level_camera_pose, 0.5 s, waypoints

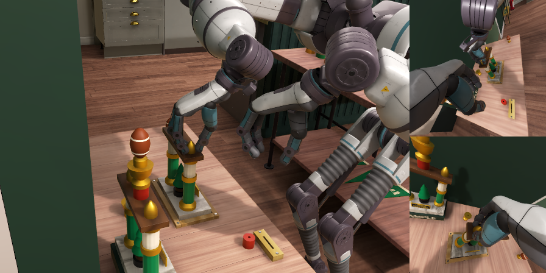R -1 487 873, 0 100 0, -100 0 4, 13, tips 22 45 152, 35 77 154, 8 79 154. L 158 403 713, 0 100 0, 86 0 -51, 39, tips 22 -28 153, 33 -87 154, 9 -88 154. Base. Camera 698, 3 47 88, 100 -6 0
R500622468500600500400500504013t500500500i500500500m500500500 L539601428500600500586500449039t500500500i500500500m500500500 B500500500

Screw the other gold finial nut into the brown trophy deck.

R500622468500600500401500516000t508534484i496480492m500484493
